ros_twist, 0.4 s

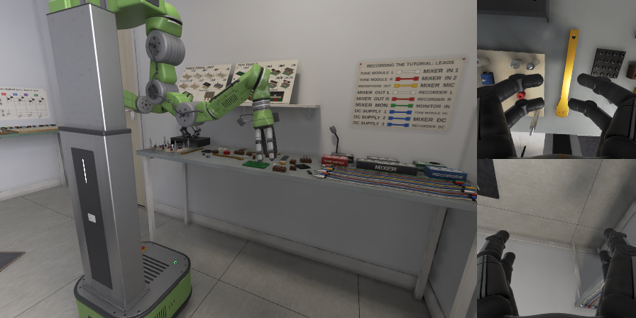R 64 -649 942, -1 -20 -98, 98 21 -5, 126, tips 18 -74 147, 18 74 147, -18 74 147, -18 -74 147. L 576 74 877, 13 1 -99, 3 -100 0, 42, tips 18 34 136, 18 -24 131, -18 -24 131, -18 24 131. Base. Camera -650 -876 1107, 88 42 -24, 43 -90 2

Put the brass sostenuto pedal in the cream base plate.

right_twist: {linear: {x: 0.001, y: 0.000, z: 0.000}, angular: {x: 0.00, y: 0.00, z: 0.00}}
right_gripper: {position: 0.126}
right_thumb: {thumb_x: 0.000, thumb_y: 0.000, thumb_z: 0.000}
right_index: {index_x: 0.000, index_y: 0.000, index_z: 0.000}
right_middle: {middle_x: 0.000, middle_y: 0.000, middle_z: 0.000}
right_ring: {ring_x: 0.000, ring_y: 0.000, ring_z: 0.000}
left_twist: {linear: {x: 0.033, y: -0.059, z: -0.101}, angular: {x: 0.01, y: 0.28, z: -0.18}}
left_gripper: {position: 0.035}
left_thumb: {thumb_x: 0.000, thumb_y: -0.003, thumb_z: -0.002}
left_index: {index_x: 0.000, index_y: 0.012, index_z: -0.005}
left_middle: {middle_x: 0.000, middle_y: 0.010, middle_z: -0.005}
left_ring: {ring_x: 0.000, ring_y: -0.011, ring_z: -0.005}
cmd_vel: {linear: {x: 0.000, y: 0.000}, angular: {z: 0.000}}
